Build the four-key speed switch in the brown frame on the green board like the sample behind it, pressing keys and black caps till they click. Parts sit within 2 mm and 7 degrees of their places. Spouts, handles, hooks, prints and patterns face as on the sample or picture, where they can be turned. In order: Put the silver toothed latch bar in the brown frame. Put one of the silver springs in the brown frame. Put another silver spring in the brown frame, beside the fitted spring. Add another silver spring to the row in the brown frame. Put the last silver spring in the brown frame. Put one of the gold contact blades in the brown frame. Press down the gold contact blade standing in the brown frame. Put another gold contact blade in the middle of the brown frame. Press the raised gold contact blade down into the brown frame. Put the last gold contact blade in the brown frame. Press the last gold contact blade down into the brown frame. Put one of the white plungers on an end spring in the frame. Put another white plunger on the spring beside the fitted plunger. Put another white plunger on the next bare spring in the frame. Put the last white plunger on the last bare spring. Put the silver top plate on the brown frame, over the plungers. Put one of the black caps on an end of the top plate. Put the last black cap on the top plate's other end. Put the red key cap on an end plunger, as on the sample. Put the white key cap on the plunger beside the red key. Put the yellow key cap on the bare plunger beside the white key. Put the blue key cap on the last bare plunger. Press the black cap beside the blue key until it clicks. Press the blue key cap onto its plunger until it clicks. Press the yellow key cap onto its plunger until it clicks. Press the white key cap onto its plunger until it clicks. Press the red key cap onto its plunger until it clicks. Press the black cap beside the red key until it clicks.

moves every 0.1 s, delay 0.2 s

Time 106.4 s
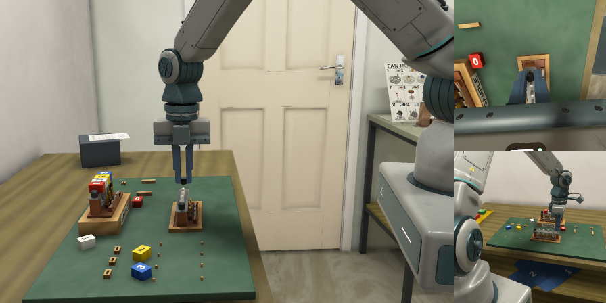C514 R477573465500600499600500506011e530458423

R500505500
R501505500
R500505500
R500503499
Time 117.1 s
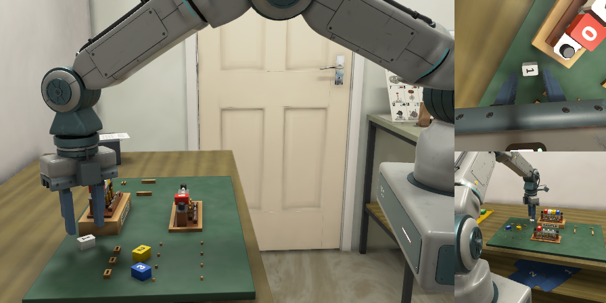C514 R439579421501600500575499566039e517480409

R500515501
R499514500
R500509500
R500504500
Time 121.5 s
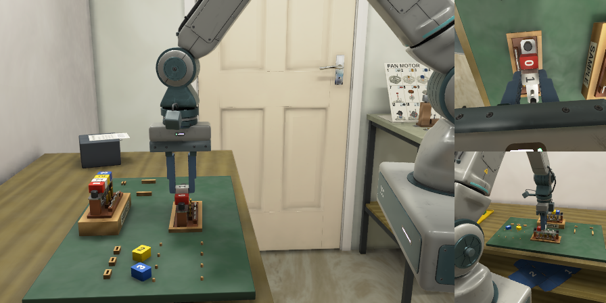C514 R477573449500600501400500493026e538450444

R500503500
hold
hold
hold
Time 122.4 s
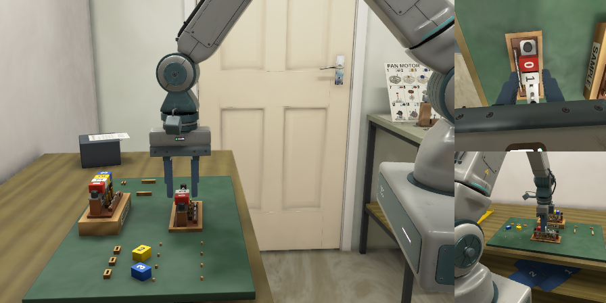C514 R477575449501600501400501493036e537451444

R500491500
R498487494500503500500
R495485484500508500500
R493489477500517500500
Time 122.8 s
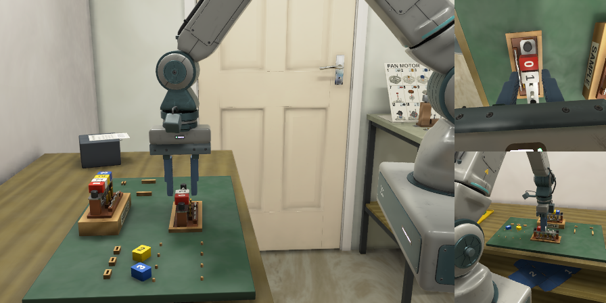C514 R477573449500600501400501493035e538450444

R493494476499529500500
R492498478499536500500
R493501479500538500500
R493502479500538500504
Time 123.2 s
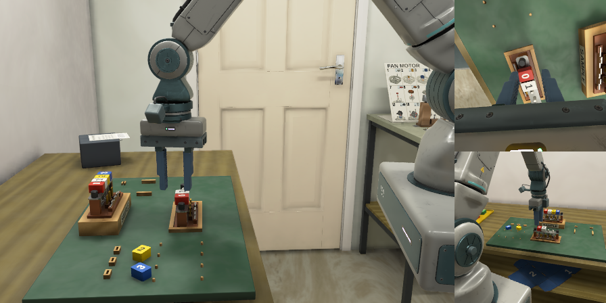C514 R475568441500600500402500519035e539449437

R493503479500539500500
R493504480500539500500
R494504479500538500500
R494504479500538500500e496507474
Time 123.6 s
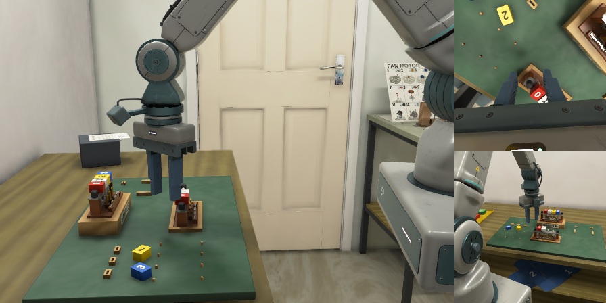C514 R471569432500600500428500569039e537451428

R493505480500539500500e496509473
R493506480500539500500e496510475
R494507481500538500500e496510476
R494509480500537500500
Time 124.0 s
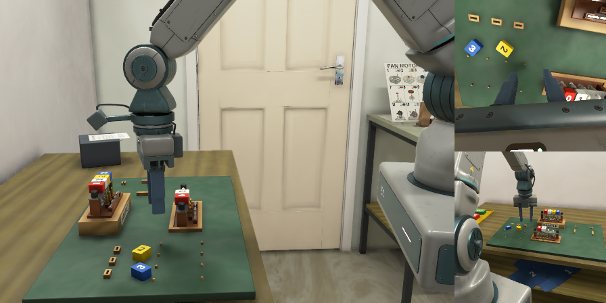C514 R469571423500600500478500598039e535454417

R493512479500536500500
R494513483500528500500
R496512489500515500500
R498508495500506501500
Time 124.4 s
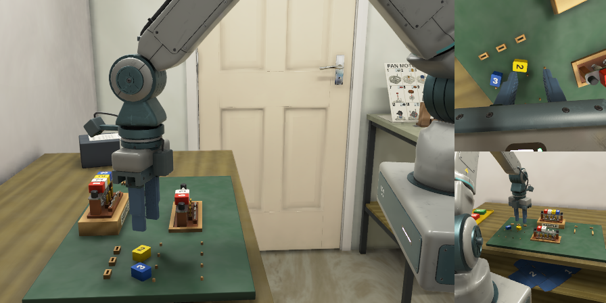C514 R466575414500600501533499594039e533459406

R499504498
hold
hold
hold
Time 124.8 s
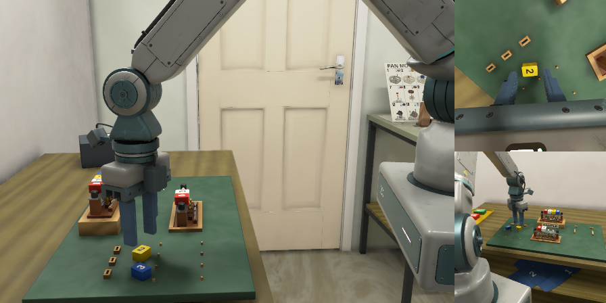C514 R464578411500600501546499589039e531462403

R500506500
R500513499499499499500
R500516499
R500514501500500500500
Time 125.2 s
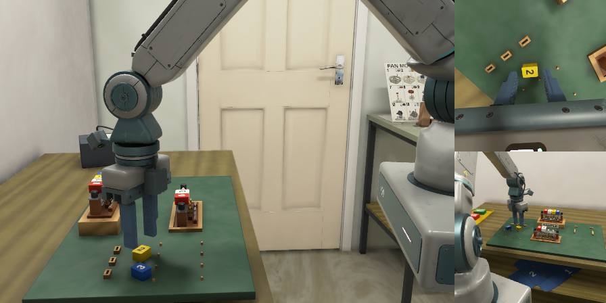C514 R465580411500600501546499589039e531463403

R500509501
hold
hold
R500500500500500500462
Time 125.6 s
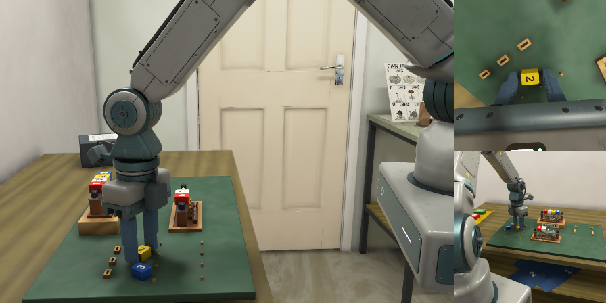C514 R464586411500600500546499589039e528466403

R500500500
hold
hold
hold
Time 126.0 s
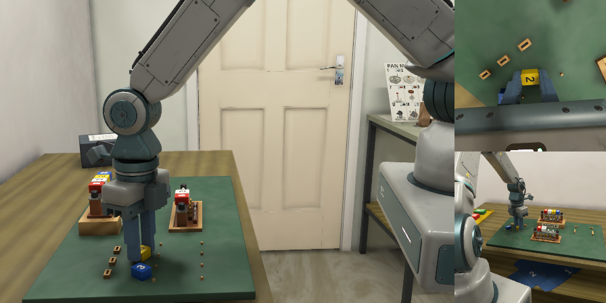C514 R464586411500600500546499589026e528466403

hold
R501494501
R502488504500499500500
R504481513500491500500
R506479522500482500500
R506480524500472500500
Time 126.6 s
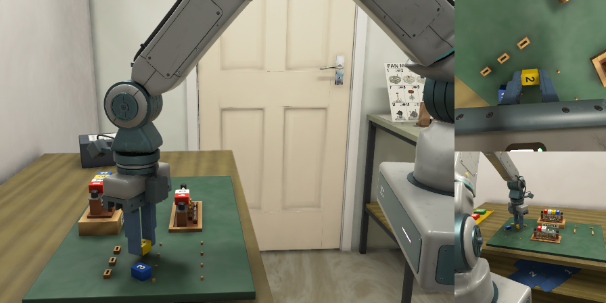C514 R465582412500600500544499590026e529464404

R506484523500465500500
R506486523500462500500
R507487524500461500500
R507488524500461500500e507489523
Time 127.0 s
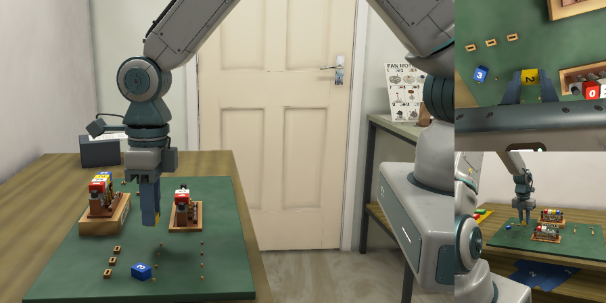C514 R468574422500600500501500600026e532457413

R507490523500461500500
R507491524500461500500
R507491525500461500500
R507492525500460500500
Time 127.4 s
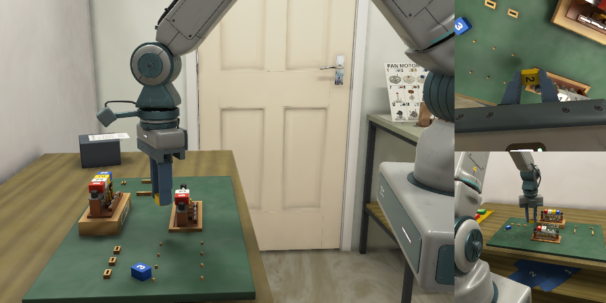C514 R471569432500600500445500584026e535452424

R507493525501460500500
R507495526501461500500
R508498526500462500500
R508504526500467500500
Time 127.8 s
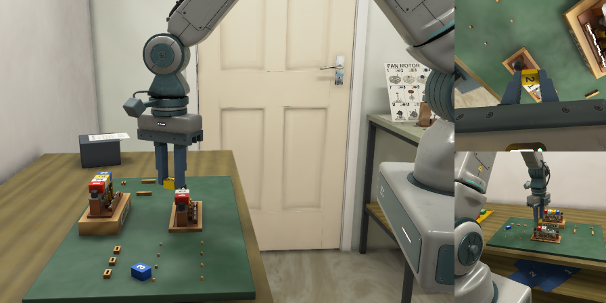C514 R473566442500600500411500546026e539449435

R507510525500474500500
R504514516500485499500
R502513506500494500500
R500508500
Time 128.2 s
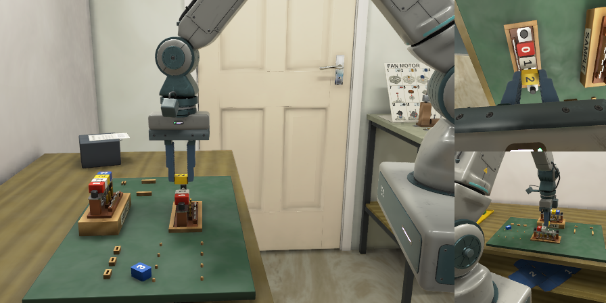C514 R477569454501600500400501496026e540449445

hold
hold
hold
R500501500
R500503501
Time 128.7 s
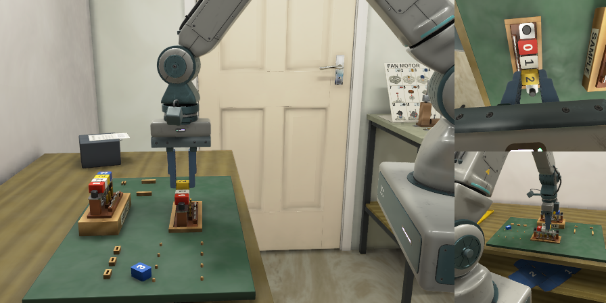C514 R477572454500600500400500493026e539450447

R500505501
R500505500
R500505500
R500504500
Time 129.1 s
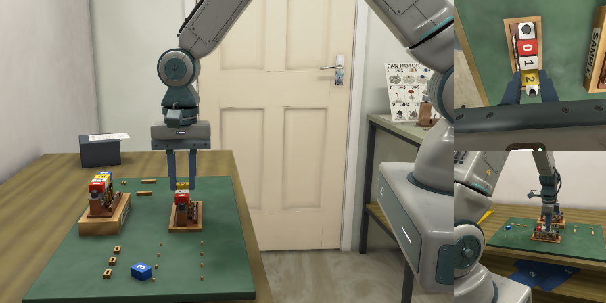C514 R477573455500600500400500493026e538451447

R500503500
hold
hold
hold
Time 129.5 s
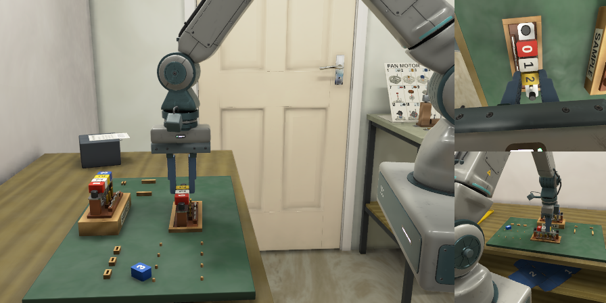C514 R477575454500600500400500493026e537452447

R500500500500500500510
R500500500500500500509
hold
hold
R500496500
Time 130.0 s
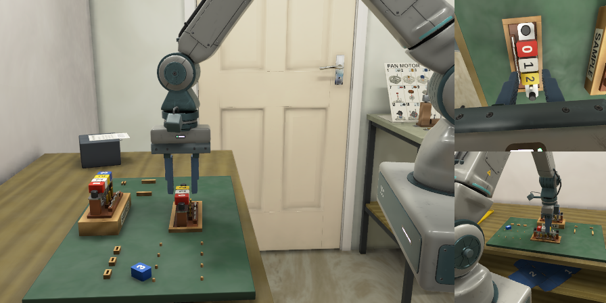C514 R477575454500600500400500493035e537452447

R500490499
R499486491500501500500
R496486476500503500500
R494489463500508500500e501496475
